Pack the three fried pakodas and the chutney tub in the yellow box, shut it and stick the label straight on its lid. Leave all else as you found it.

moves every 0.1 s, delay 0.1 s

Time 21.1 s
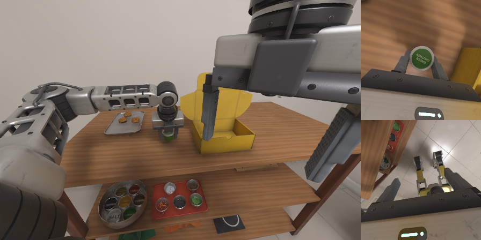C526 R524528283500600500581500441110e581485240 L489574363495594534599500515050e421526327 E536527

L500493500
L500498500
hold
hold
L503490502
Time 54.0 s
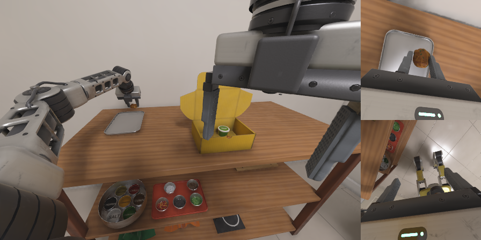C526 R524527283500600500581500441110e581485240 L436562422492584553599500515040e418527325 E536527

L541490466496500500500
L539490463496500499500
L538490462496500499500
L536489461496500499500
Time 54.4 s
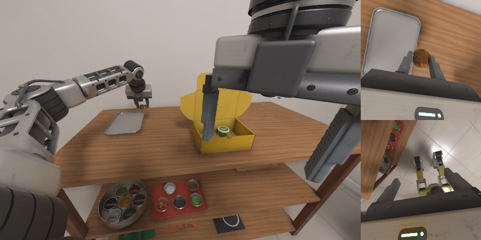C526 R524528283500600500581500441110e581485240 L456557405493587549599500515040e416525323 E536527

L536488461
L536489461497500500500e506490502
L537489460496500500500
L538490461496500499500
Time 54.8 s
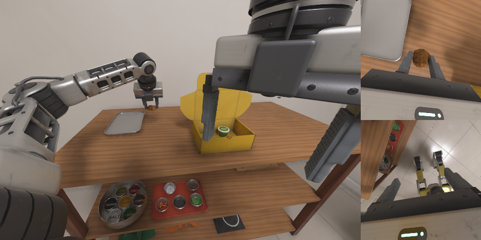C526 R524528283500600500581500441110e581485240 L469553390493588547599500515040e417523323 E536527

L539492462496500499500
L540495464
L542497467497501500500e525484508
L545500471497501499500
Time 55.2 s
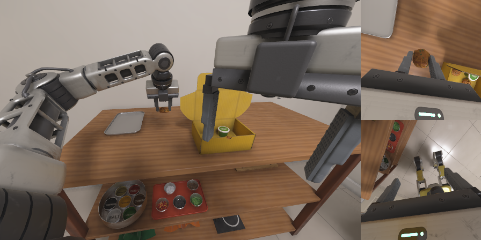C526 R524528283500600500581500441110e581485240 L488549372493590542599500515040e427517327 E536527

L547503474497500499500
L548509479497500499500
L549513485497500499500
L549518490
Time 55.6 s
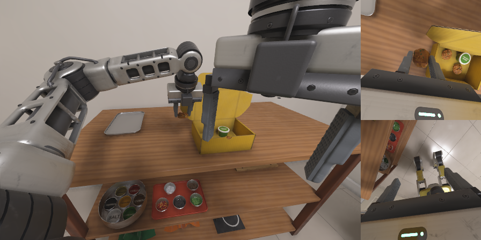C526 R524528283500600500581500441110e581485240 L509551361494592538599500515040e444513332 E536527

L549522495498501500500e544500505
L546527499498501500500e542503503
L541531502498500499500
L529534503498500499500
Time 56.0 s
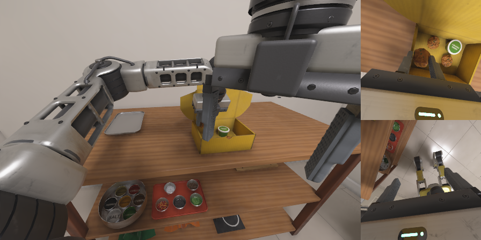C526 R524528283500600500581500441110e581485240 L529561359494593535599501515040e462515333 E536527

L517534503
L507529502
L501524500
L499518500
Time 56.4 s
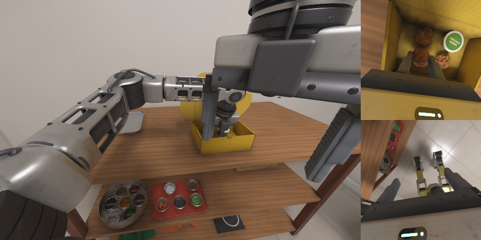C526 R524528283500600500581500442110e581485240 L536575360495594534599500515040e467521334 E536527

L499512500
L500506501
L500502500500500500515
hold
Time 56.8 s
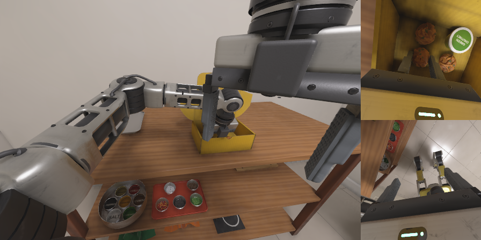C526 R524528283500600500581500441110e581485240 L536579360495594534599500515040e467522335 E536527

hold
hold
hold
hold
L500490501
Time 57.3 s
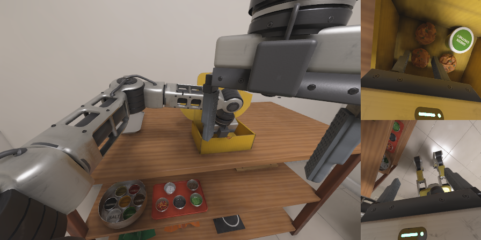C526 R524528283500600500581500441110e581485240 L536580360495594534599500515055e467522335 E536527

L500480501e499489498
L500470500e499483496
L499464498
L495461494
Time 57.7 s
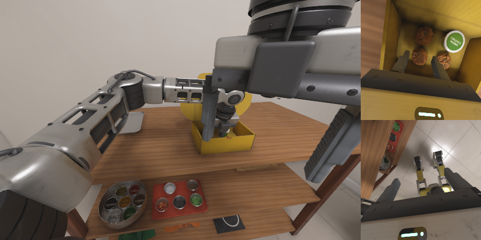C526 R524528283500600500581500441110e581485240 L536570360495594534599500515055e466517333 E536527

L488461488
L477470482
L467479478
L461483477e462492497
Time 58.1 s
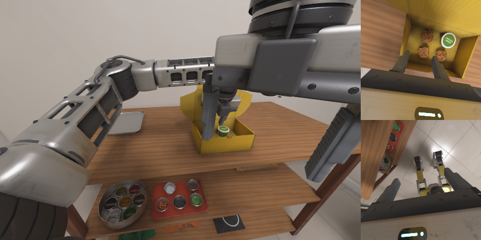C526 R524527283500600500581500442110e581485240 L528555354495594534599500515055e457511332 E536527

L460483478e461493495
L461484481e464496494
L464485484499500500500
L472487488
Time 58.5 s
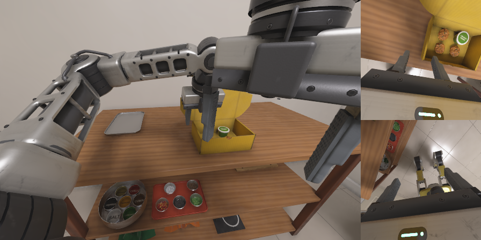C526 R524528283500600500581500441110e581485240 L512548345495594534599500514055e441510330 E536527

L481491493
L491496497
L497498499
hold
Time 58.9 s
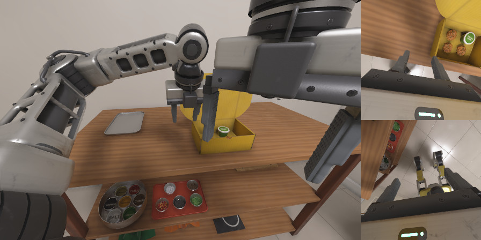C526 R524528283500600500581500441110e581486240 L505545343496594534599500514055e437510329 E536527

L500500500
hold
B500500495
B500500486
B500500475
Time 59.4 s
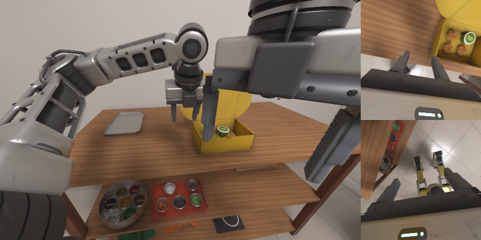C526 R524528283500600500581500441110e581485239 L504545343495594534599500514055e438510329 E536527

L501500500 B500500465
B500500456
L501500500 B500500448
R501500500 L501500500 B500500441
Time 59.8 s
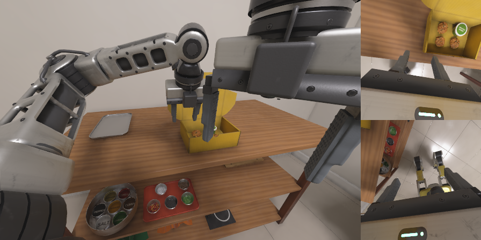C526 R524528283500600500581500441110e582485238 L505545343495594534599500514055e440510330 E536527

B500500435
B500500429
R500500499 B500500424
L501500500 B500500421
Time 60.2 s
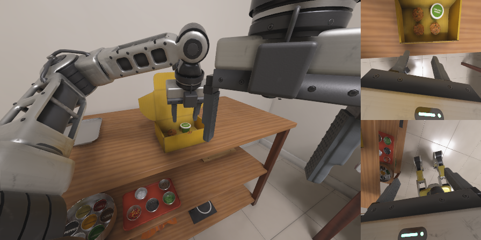C526 R525528283500600500581500441110e582486237 L505545343495594534599500514055e441510331 E536527

B500500420
B500500420
B500500422
B500500424
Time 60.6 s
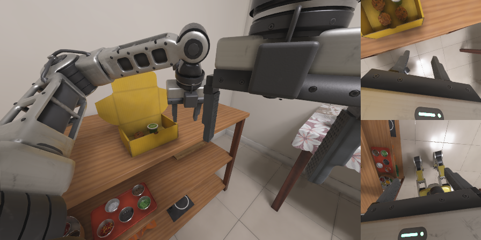C526 R525528283500600500581500441110e581485240 L505545343495594534599500514055e438510329 E536527

B500500428
B500500432
L499500500 B500500439
B500500446
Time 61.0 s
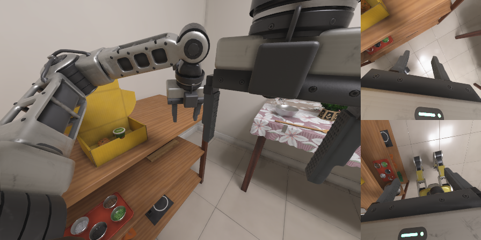C526 R525528283500600500581500441110e582486238 L505545343495594534599500514055e440510330 E536527

B500500454
B500500463
B500500472
L499500500 B500500482
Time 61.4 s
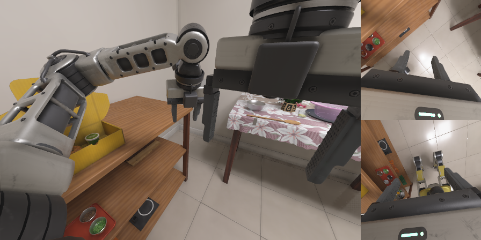C526 R525528283500600500581500441110e582486239 L505545343495594534599500514055e438510329 E536527

R499500501 L498500500 B501500492
B507500494
B521500486
B537499474
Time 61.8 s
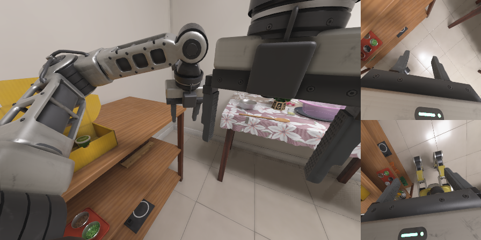C526 R524528283500600500581500442110e581486240 L504545343495594534599500514055e437510329 E536527

L503501502 B549498466
L502501501 B554498462
B555498461
B550499464
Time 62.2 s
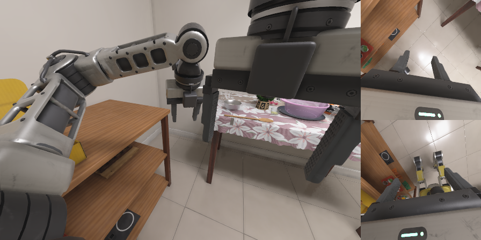C526 R524528283500600500581500441110e583485241 L505545343495594534599500514055e441510332 E536527

B539499472
B524499482
B509500493
hold
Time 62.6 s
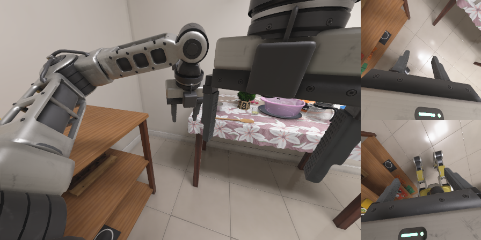C527 R524528283500600500581500442110e581485240 L505545343495594534599500515055e437510329 E536527

hold
hold
L500500500
hold
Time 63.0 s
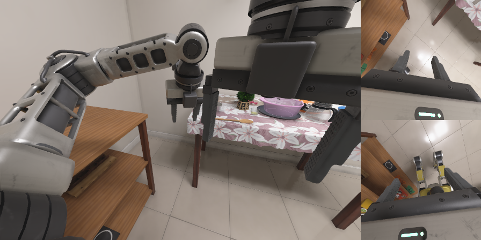C526 R524528283500600500581500441110e581486240 L505545343495594534599500514055e437510329 E536527

hold
hold
B500500502
B501500506
B502500511
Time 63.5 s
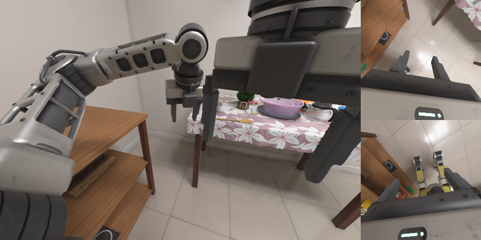C526 R524528283500600500581500441110e581486241 L504545343495594534599500514055e437510329 E536527

B504500517
B505500524
B506500530
L499500500 B507500535
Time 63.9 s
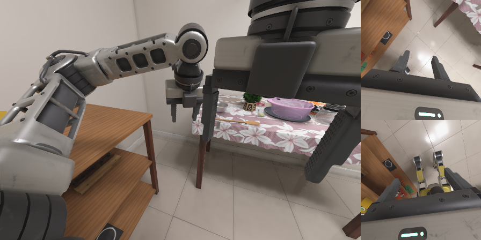C526 R524528283500600500581500442110e581486240 L504545343495594534599500514055e437510329 E536527

B508500540
B509501545
R499500500 B510501550
B511501555
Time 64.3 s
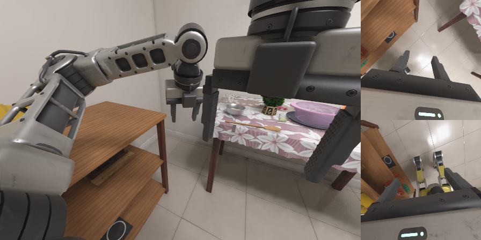C526 R524528283500600500581500441110e581486240 L504545343495594534599500514055e437510329 E536527

B512500559
L499500500 B513500563
B514501568
B515501571
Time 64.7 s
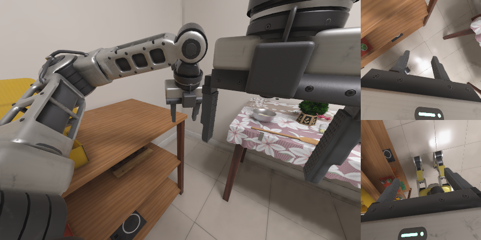C526 R524528283500600500581500441110e581485243 L504545343495594534599500514055e434510328 E536527

B515501574
B515501577
B516501579
B517501581
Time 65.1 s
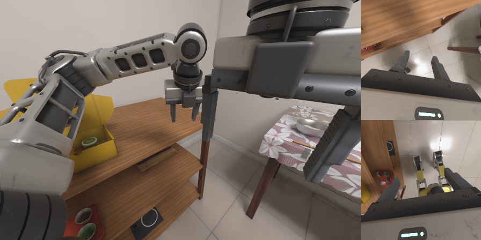C526 R524528283500600500581500442110e581485244 L504545343495594534599500514055e434510328 E536527

B517502583
B517502585
B517501585
R500500500 L500500500 B517501585
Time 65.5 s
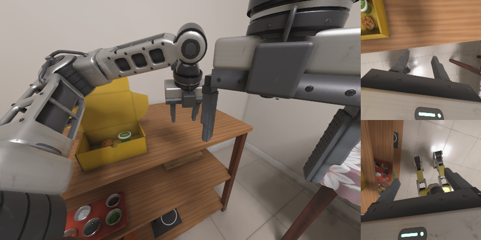C527 R524528283500600500581500441110e581485244 L504545343495594534599500514055e434510327 E536527

B517501586
B518502586
B518501585
B517501583
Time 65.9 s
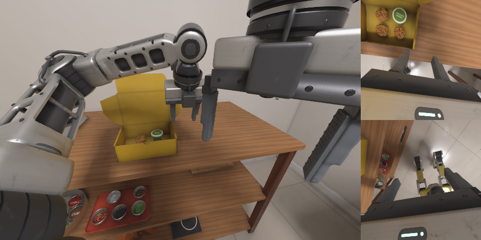C526 R524528283500600500581500442110e581485244 L504545343495594534599500514055e434510328 E536527

R500500500 B516501581
B516502579
B516501577
B515501575
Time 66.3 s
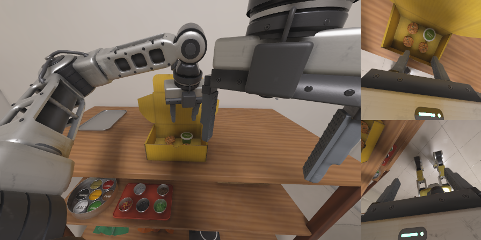C526 R524528283500600500581500442110e581485240 L504545343495594534599500514055e436510329 E536527

B514501572
B514501568
B513501564
B512501560
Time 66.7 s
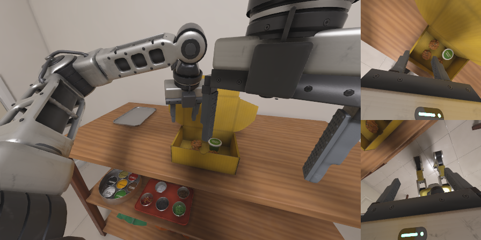C526 R524528283500600500581500441110e581485243 L504545343495594534599500514055e434510328 E536527

L500500500 B511500556
B510500551
L501500500 B510500546
B509501541
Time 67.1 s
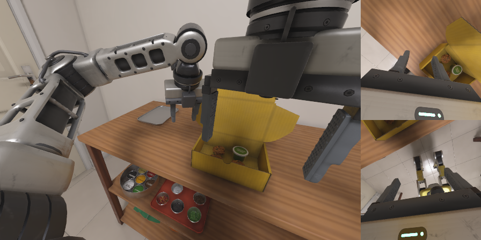C526 R524528283500600500581500441110e581485240 L504545343495594534599500514055e436510329 E536527

B507501536
B506500530
B505500525
R501500500 L501500500 B504500519
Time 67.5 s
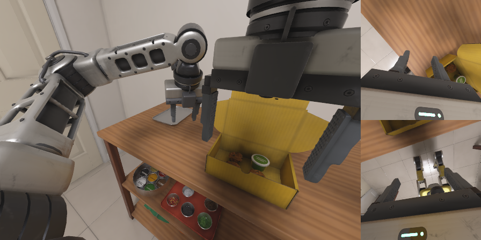C526 R524528283500600500581500441110e581486240 L504545343495594534599500514055e437510329 E536527

B503500513
R501500499 L501500499 B501500507
hold
hold
